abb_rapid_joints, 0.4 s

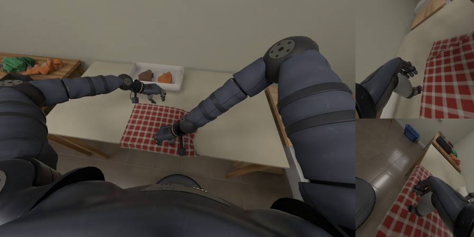R joints 100 -3 -139 109 16 -12 81, 325 102 873, 0 0 -100, -4 100 0, 35, tips 15 22 124, 21 72 125, 4 72 125, -13 73 121, -27 75 109. L joints 77 53 -103 89 115 -26 -49, 569 190 912, 12 -12 -99, -46 87 -16, 35, tips 15 -22 124, 21 -72 125, 4 -72 125, -13 -73 122, -28 -74 109. Torso joints 765. Base. Head 8 58. Camera 118 10 1462, 53 7 -85, 14 -99 0
T_ROB_R: MoveAbsJ [99.6,-2.8,-138.8,109.0,15.5,-12.0,81.3], vmax, fine, tool0;
T_ROB_R: g_MoveTo 35.1;
T_ROB_R: Set_thumb [15.0,22.0,124.5];
T_ROB_R: Set_index [21.1,72.1,125.4];
T_ROB_R: Set_middle [3.7,72.1,125.2];
T_ROB_R: Set_ring [-12.7,72.7,121.4];
T_ROB_R: Set_little [-27.2,74.5,108.7];
T_ROB_L: MoveAbsJ [77.0,52.7,-102.8,89.5,115.4,-26.3,-48.7], vmax, fine, tool0;
T_ROB_L: g_MoveTo 35.0;
T_ROB_L: Set_thumb [14.8,-21.9,124.3];
T_ROB_L: Set_index [21.2,-71.9,125.1];
T_ROB_L: Set_middle [4.0,-72.0,125.3];
T_ROB_L: Set_ring [-12.5,-72.7,121.8];
T_ROB_L: Set_little [-27.7,-74.2,109.4];
Set_torso [765.2];
Set_base [0.0,0.0,0.0];
Set_head [8.0,58.0];

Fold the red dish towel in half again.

T_ROB_R: MoveAbsJ [98.0,-4.2,-137.8,106.9,19.8,-12.7,77.7], vmax, fine, tool0;
T_ROB_R: g_MoveTo 35.3;
T_ROB_R: Set_thumb [15.2,22.5,124.5];
T_ROB_R: Set_index [21.1,72.5,125.4];
T_ROB_R: Set_middle [3.8,71.4,125.1];
T_ROB_R: Set_ring [-12.6,72.0,121.4];
T_ROB_R: Set_little [-27.3,73.9,108.7];
T_ROB_L: MoveAbsJ [73.8,44.6,-98.6,79.0,120.0,-37.9,-62.0], vmax, fine, tool0;
T_ROB_L: g_MoveTo 35.2;
T_ROB_L: Set_thumb [15.0,-22.3,124.4];
T_ROB_L: Set_index [21.1,-71.1,125.1];
T_ROB_L: Set_middle [4.0,-71.8,125.3];
T_ROB_L: Set_ring [-12.5,-73.1,121.8];
T_ROB_L: Set_little [-27.6,-73.6,109.4];
Set_torso [768.6];
Set_head [8.0,57.9];
